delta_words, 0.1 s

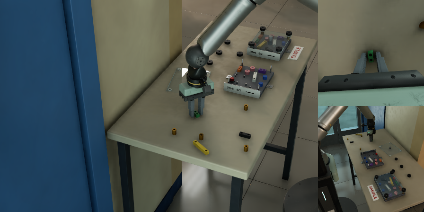R 103 1034 1462, 0 100 0, -91 0 -41, 24. Camera 1849, -1 57 82, 100 3 0

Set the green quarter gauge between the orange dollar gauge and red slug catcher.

R right 0 close 24
